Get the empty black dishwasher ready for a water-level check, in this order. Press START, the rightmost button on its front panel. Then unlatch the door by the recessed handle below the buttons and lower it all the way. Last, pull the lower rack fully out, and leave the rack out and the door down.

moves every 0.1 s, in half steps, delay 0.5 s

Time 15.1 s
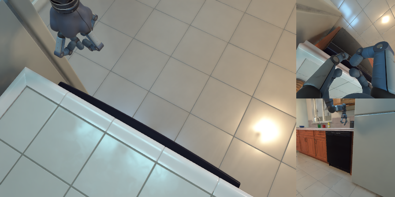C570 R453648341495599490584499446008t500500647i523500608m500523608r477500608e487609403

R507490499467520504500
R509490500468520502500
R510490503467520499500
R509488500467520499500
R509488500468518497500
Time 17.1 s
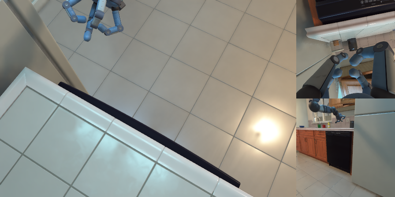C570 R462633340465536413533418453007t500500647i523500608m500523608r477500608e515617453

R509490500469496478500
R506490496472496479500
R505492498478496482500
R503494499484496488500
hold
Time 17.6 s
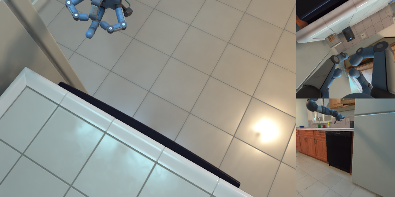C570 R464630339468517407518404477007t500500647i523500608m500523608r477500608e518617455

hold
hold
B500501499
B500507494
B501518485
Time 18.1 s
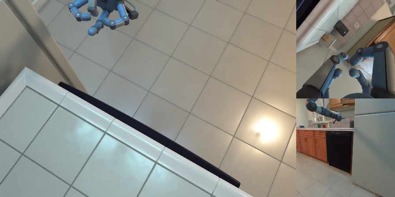C570 R466627339473500404500400500007t500500647i523500608m500523608r477500608e519617453

B503531475
B504543465
B505552458
B505559452
B506563448
B507565447
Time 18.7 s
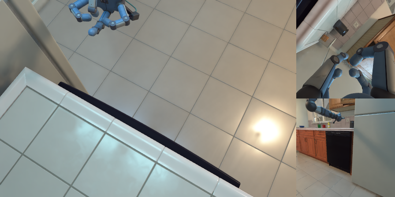C570 R467627338471500404500400500007t500500647i523500608m500523608r477500608e525617449

B507564448
B506561450
R500500500 B506555454
B505547461
B503537470
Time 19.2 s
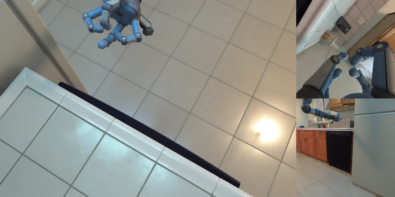C570 R474627327455500411500400500007t500500647i523500608m500523608r477500608e552617425

B502525479
B501513489
hold
hold
hold
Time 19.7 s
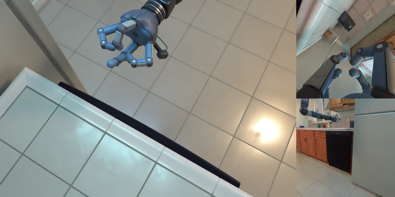C570 R479627316441500419500400500007t500500647i523500608m500523608r477500608e569617405

hold
hold
hold
R500506500
R500516500e500516500
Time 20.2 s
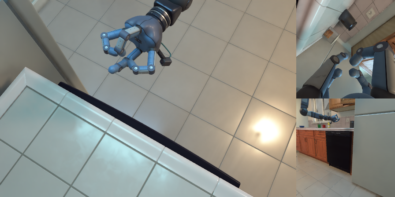C570 R480627313438500421500400500007t500500647i523500608m500523608r477500608e573617398

R500526500e500530500
R500534500e500540500
R500542500e500542500
R500552500e498544499
R500552500e498544499
R500550500e498544499
R500546500e500544500
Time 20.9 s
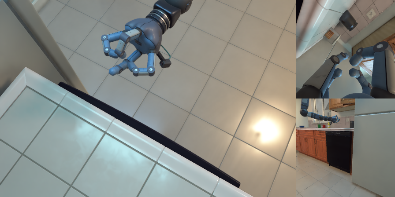C570 R480630313438500421500400500007t500500647i523500608m500523608r477500608e573620398

R500542500e500544500
R500542500e500544500
R500544500e500544500
R500544500e500544500
R500540500e500542500
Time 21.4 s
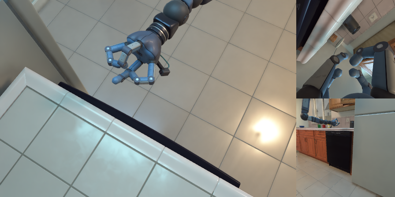C570 R480643313438500421500400500007t500500647i523500608m500523608r477500608e573631398

R500540500e500542500
R500544500e500542500
R500542500e500542500
R500540500e500542500
R500542500e500542500
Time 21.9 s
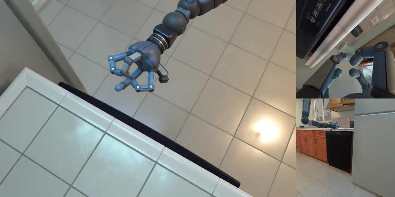C570 R480655313438500421500400500007t500500647i523500608m500523608r477500608e573643398

R500542500e500542500
R500540500e500542500
R500542500e500542500
R500542500e500542500
R500540500e500542500
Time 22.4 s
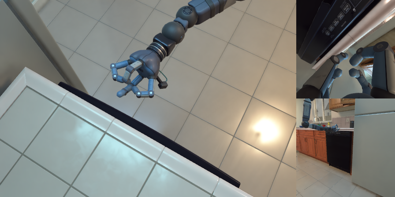C570 R480666313438500421500400500007t500500647i523500608m500523608r477500608e573655398

R500534500e502542501
R500528500e502538501
R500518500e502524501
R500506500
hold
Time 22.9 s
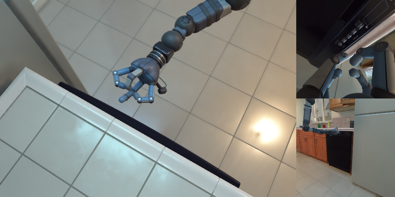C570 R480678313438500421500400500007t500500647i523500608m500523608r477500608e573666398

hold
hold
hold
R495502488
R488504479
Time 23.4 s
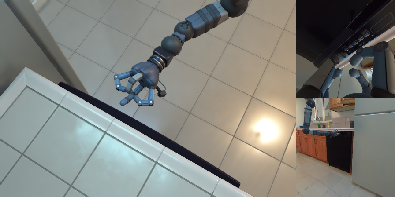C570 R480683313438500421500400500007t500500647i523500608m500523608r477500608e573673398

R487502478
R490502484
R495502488
R494500490
R494500490
R496500494
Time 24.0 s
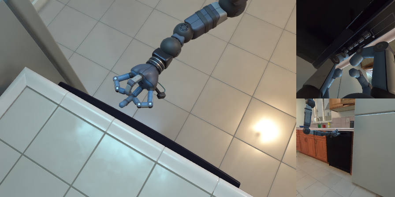C570 R479684311438500421500400500007t500500647i523500608m500523608r477500608e571674398

R512500508
R534504521
R553524511496496503500
R560538487494490504500
R559546467491486504500
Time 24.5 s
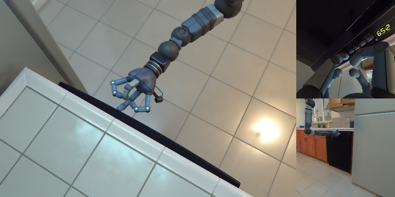C570 R477684308438500421500400500006t500501646i523500608m500523608r477500608e568674397

R562548461490486506500
R556544459492488507500
R546536458496490504500
R526520461497494501500
R512508468
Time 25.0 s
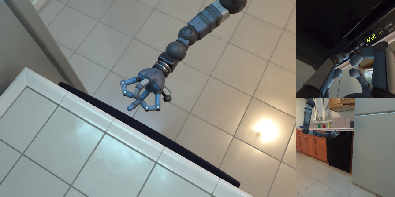C570 R487689309441497419502400502007t500500647i523500608m500523608r477500608e572673402

R503502481
R501500494500500500500
R500500500
hold
hold
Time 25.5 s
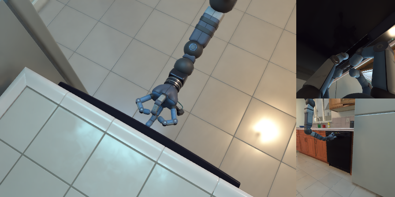C570 R500698299449490414505401509007t500500647i523500608m500523608r477500608e564674403

hold
R496490491
R489480481
R487474476497500501500
R488476479496500503500
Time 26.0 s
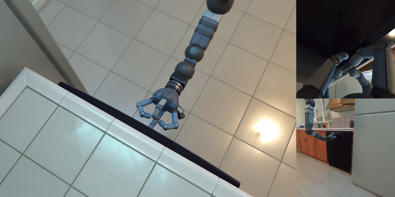C570 R500698296449490414505401509007t500500647i523500608m500523608r477500608e562675401

R490480484490500506500
R491480487484500510500
R494482490481500511500
R496484491481500511500
R496484491481500511500
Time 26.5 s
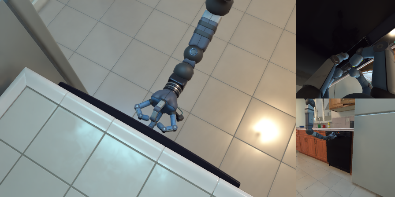C570 R498695293449489415506401510007t500500647i523500608m500523608r477500608e561675400

R496482491481500511500t500501499
R499486502487500507500
R505492512t500502499
R510492516496500503500
R513490520496500503500
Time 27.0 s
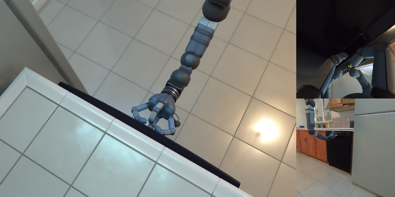C570 R497690290451474417513403522008t500499647i523500608m500523608r477500608e557676393

R514490525496500503500
R517490529496500503500t500509496
R518490531496500503500t500514494
R522494538t500520492
R528502547497500501500t500524491
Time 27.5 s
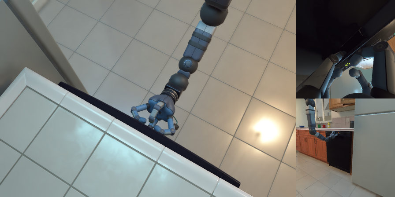C570 R497686290453463420519407532014t500493650i523500608m500523608r477500608e556676391

R536514563t500529488
R545526576500500500500t500531486
R549532585499500502500t500527487
R549528585t500522487
R550528588497500501500t500520487
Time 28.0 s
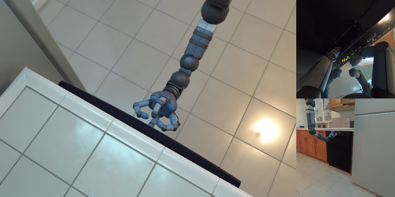C570 R499684293453459421521409535030t500477655i523500608m500523608r477500608e557676394

R555530592497500501500t500517489
R554532589497500501500t500515490
R551534586497500501500t500513491r500499501
R547534577497500501500t500512492
R537530561499500502500
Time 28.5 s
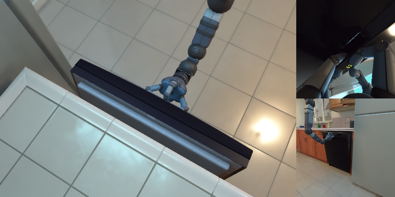C570 R511692314454458422522409537005t500502645i523500608m500523608r477500608e565673407

R524520541t500511493i501499501
R512510521500500500500t500510493
Rt500510494i501498502r501498501
Rt500509494
Rt500509495
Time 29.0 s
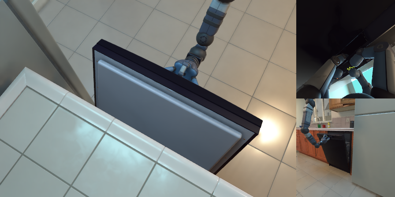C570 R522700334455455423523411539003t500504644i523501607m500523608r477501608e569671412

R502502501t500509495r500499501
R501510503t500508495
R502516505r500499501
R504524506t500508494i500499501
R506528510
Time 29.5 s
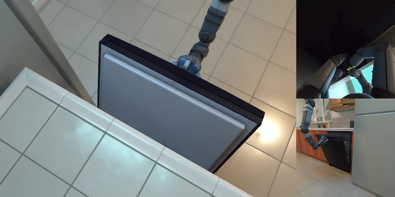C570 R525703339455454423523411539004t500503645i523500608m500523608r477500608e569671413

R509532513504500497500i500501499r500501500
R512534521508500493500t500499500r500501499
R520526532512498486500
R526512542513494478500t500496503
R525492544512492470500t500493504
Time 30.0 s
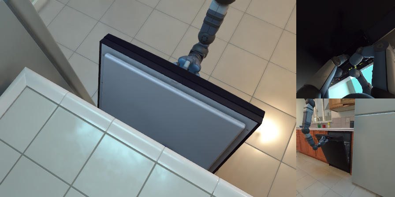C570 R526706340455454423523411539000t500507643i524499609m500523608r477499609e567672410

R522470540510492467500t500493504
R520448532506494465500
R514432525503494466500
R510418516502494465500
R504412506500496464500
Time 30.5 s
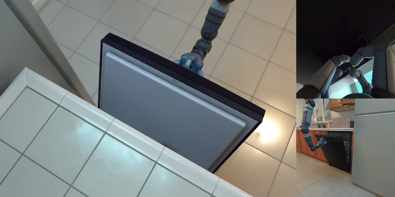C570 R530712346452465419513407533000t500507642i523500608m500523608r477500608e570671414

R496412491500498464500
R485416472499498466500
R470426452501498467500
R460438436503500468500
R453450423505502467500
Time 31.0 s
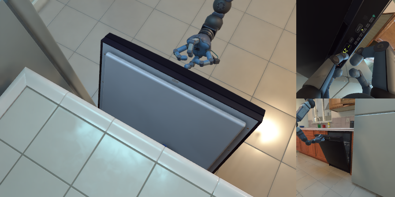C570 R534699354450486415481406527007t500500646i523500608m500523608r477500608e585653440

R451460418507502468500
R449472414511502470500
R449486414517502470500
R452502421522502473500e455584411
R456514427527502478500e430578412
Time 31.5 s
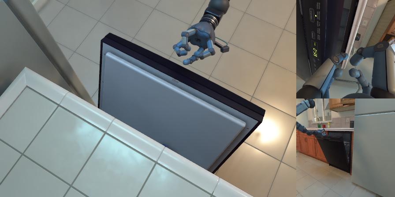C570 R529679345449503414452416525007t500500646i523500608m500523608r477500608e590642448

R460522431529502478500
R463526435528500480500
R470522447524500483500
R477516462518502487500
R487510480511500492500
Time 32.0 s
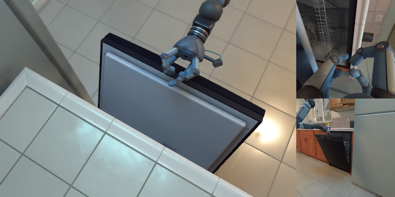C570 R516674323451527417431430518007t500500646i523500608m500523608r477500608e581660432

hold
hold
R500500500500500500500
hold
Rt500488505i504500509m500504509r496500509
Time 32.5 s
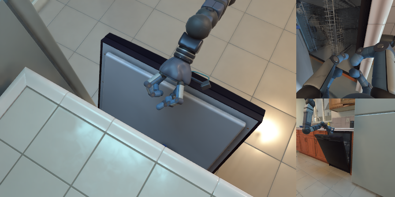C570 R507679307456551426421439505007t500500646i523500608m500523608r477500608e565673407

Rt500453510i526500529m500526529r474500529
Rt500418499i564500531m500564531r436500531
Rt500411481i581500510m500582510r418500510
Rt500436473
Rt500466478i533500486m500533486r466500486
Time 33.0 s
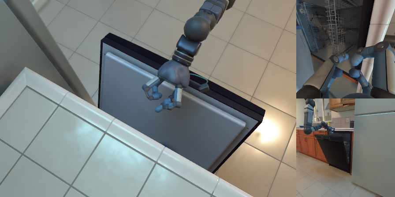C570 R506680306457553427420440504007t500500646i523500608m500523608r477500608e564674405

Rm500512492
Ri505500496r495500496
R499502502
R505508512
R514514525
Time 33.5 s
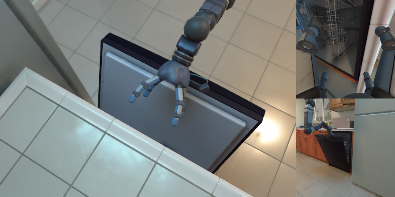C570 R506680306457553427420440504150t500400638i602500637m500602637r398500637e564674405

R522520538
R526522542
R531528549e528472570
R539536562t500498498e529464581
R543544571t500497497e534452588
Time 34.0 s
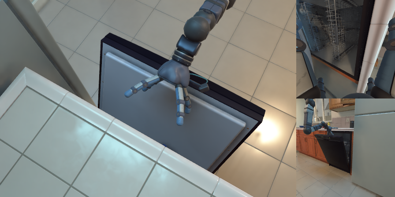C570 R507681307457553427420440504150t500387627i614500629m500614629r386500629e565673406

R545548576e557442578
R548552579504498502500t500497497
R552554579504498500500t500497497
R548558578508498497500
R548562575512498495500t500497497
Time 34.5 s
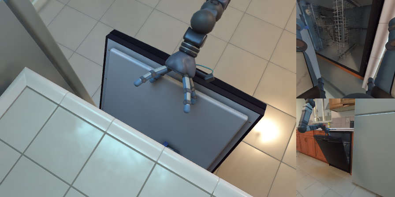C570 R513687319457553427420441505150t500389629i614500629m500614629r386500628e573667422

R546566574513498493500t500496496
R545568571513498493500
R543572571514498494500
R540574567515500492500t500495495
R539578566515500492500r497498498
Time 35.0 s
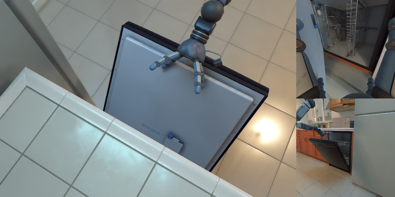C570 R525700339457555428419441503150t500388628i614500629m500614629r386500628e586652440

R538580563513500491500t500494494r497498497
R536582563513500491500r496497496
R533584559513500491500t500493494r495497496
R532586556515500492500t500493493r494497495
R531588554515502492500t500493493
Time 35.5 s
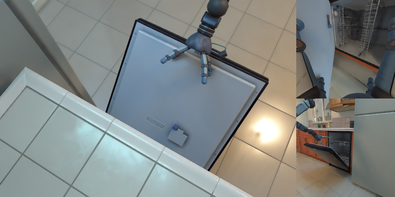C570 R536718357461565434416446496150t500389629i614500629m500614629r388501630e590643447

R531586551513502491500t500493493
R528584547512502490500t500495496r495498495
R522572538511500492500t500498499
R517556529507502495500t500499499r495497495
R509532513504502497500r496498496
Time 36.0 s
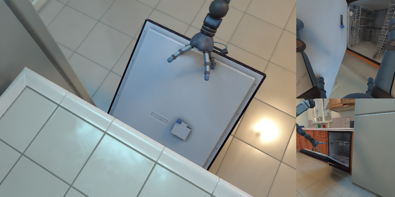C570 R545739372466574442413452490150t500388628i614500629m500614629r387500630e589643447

R504512506
hold
hold
Rr496500496
R500504500
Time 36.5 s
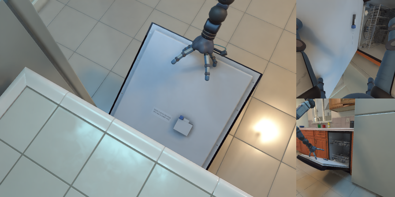C570 R551759383470581450410458486150t500387627i614500629m500614629r386500628e586650442

R500510500r496501496e500510500
R500520500e499520502
R500528500e496530503
R502536501e496536503
R500544500e496542500
R500552500e493548496
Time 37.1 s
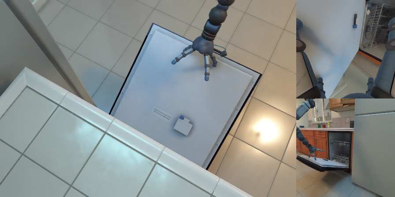C570 R552761383471582451410459486150t500387627i614500629m500614629r386499628e586650441

R501554498e492550494
R501548498e495546497
R500542500e496542503
R500542500r497498497e496542503
R500542500e497542501
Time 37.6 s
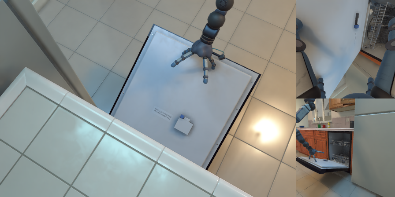C570 R552769384471582451410459486150t500387627i614500629m500614629r385501628e586658441

R501544498e496544500
R501542498e496542503
R500544500e495544502
R500542500e495542502
R501542498e495542502
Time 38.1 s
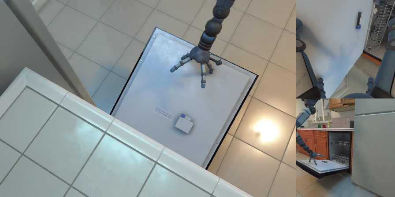C570 R551783384471582451410459486150t500387627i614500629m500614629r385500628e586673441

R501542498r498499498e496544500
R501542498e495542502
R500542500e495542502
R499544497r499500499e495544502
R499546497r500500499e496546500
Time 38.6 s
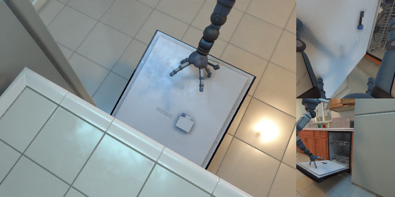C570 R552793384471582451410459486150t500387627i614500629m500614629r385500628e586682441

R499546497e496546500
R500544500e496544500
R501540498r498499498e496542503
R499544497r497499497e496544500
R499544497e496544500
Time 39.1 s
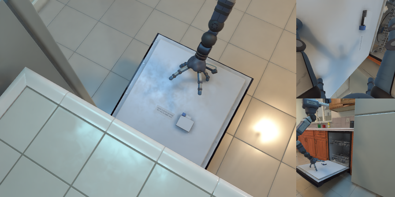C570 R552804384471582452410460486150t500387627i614500629m500614629r384499627e586693441

R497544496r497499497e494544499
R499540497e496540503
R499540497r496499497e496542503
R499542497r496500497e496544503
R498544499t500499499r497500497e496544503
